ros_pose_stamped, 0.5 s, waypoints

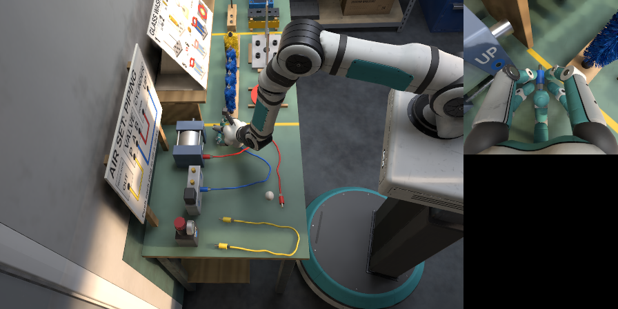R 676 -68 20, 67 -38 -65, -74 -25 -62, 28, tips 0 -24 147, 23 -8 147, 12 16 147, 13 -17 93, -19 -6 147. Base. Camera 355 636 1150, 20 -47 -86, -96 -29 -6
pose: {position: {x: 0.6756, y: -0.0677, z: 0.0204}, orientation: {x: -0.675, y: 0.606, z: -0.411, w: 0.091}}
gripper: {position: 0.0276}
thumb: {thumb_x: 0.0000, thumb_y: -0.0243, thumb_z: 0.1468}
index: {index_x: 0.0231, index_y: -0.0075, index_z: 0.1467}
middle: {middle_x: 0.0125, middle_y: 0.0160, middle_z: 0.1465}
ring: {ring_x: 0.0127, ring_y: -0.0167, ring_z: 0.0935}
little: {little_x: -0.0192, little_y: -0.0063, little_z: 0.1467}
base: {forward: 0.0000, left: 0.0000, turn_left: 0.000}

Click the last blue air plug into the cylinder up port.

pose: {position: {x: 0.6766, y: -0.0683, z: 0.0174}, orientation: {x: -0.676, y: 0.605, z: -0.411, w: 0.091}}
gripper: {position: 0.0222}
index: {index_x: 0.0232, index_y: -0.0076, index_z: 0.1466}
middle: {middle_x: 0.0065, middle_y: 0.0090, middle_z: 0.1465}
ring: {ring_x: 0.0126, ring_y: -0.0166, ring_z: 0.0935}
little: {little_x: -0.0111, little_y: -0.0033, little_z: 0.1467}
base: {forward: 0.0001, left: 0.0000, turn_left: 0.000}
